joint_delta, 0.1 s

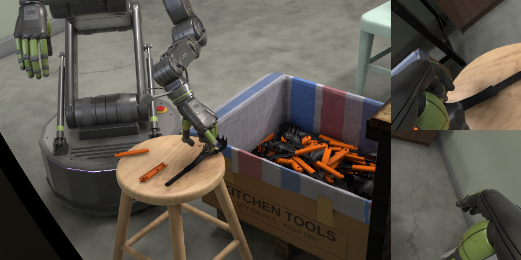R joints 107 26 -102 99 -112 73 -102, 545 -58 768, 0 -1 -100, 100 0 0, 96, tips 15 -12 123, 21 106 124, 4 106 125, -13 107 122, -28 104 102. L joints 29 17 -22 77 -8 -82 63, 569 294 487, 0 0 -100, -69 -72 0, 20, tips 17 -23 106, 17 -70 107, 6 -44 74, -10 -40 66, -21 -39 59. Torso joints 156. Camera 1905 240 1379, -85 3 -53, 8 99 -7

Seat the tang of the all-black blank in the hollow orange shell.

L498499497494497511501501t500499500i500500500m500500500r500500500l500500500
